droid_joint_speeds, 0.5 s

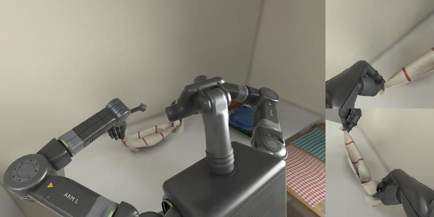R joints 115 59 -77 118 83 -75 36, 518 -188 144, 1 1 -100, 90 43 1, 0, tips 13 42 124, 21 52 126, 3 51 125, -13 47 122, -28 49 109. L joints 124 38 -89 109 74 -82 67, 560 103 142, 0 0 -100, -99 11 0, 0, tips 14 -43 124, 21 -50 126, 5 -50 125, -12 -47 122, -28 -49 109. Torso joints 115. Base. Camera -106 288 675, 73 -45 -51, -55 -84 -5

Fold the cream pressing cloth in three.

[0.08, -0.10, 0.07, -0.31, 0.10, -0.08, -0.23, 1.00, 0.000, 0.000, 0.000, 0.000, 0.000, 0.000, 0.000, 0.000, 0.000, 0.000, 0.000, 0.000, 0.000, 0.000, 0.000, 0.10, -0.16, 0.06, -0.26, 0.06, -0.12, -0.02, 1.00, 0.000, 0.000, 0.000, 0.000, 0.000, 0.000, 0.000, 0.000, 0.000, 0.000, 0.000, 0.000, 0.000, 0.000, 0.000, 0.000, 0.000, 0.000, 0.000]
